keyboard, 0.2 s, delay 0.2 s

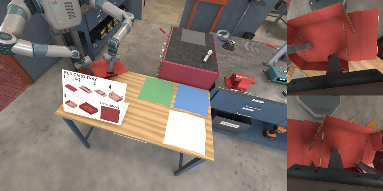R -381 833 890, 30 94 18, 80 -35 48, 0. L -234 807 910, -20 97 -12, 84 24 49, 0. Base. Camera 1650, 6 78 62, 100 -8 0

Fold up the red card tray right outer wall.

L> d17 r5 w19 i1 l2 z3
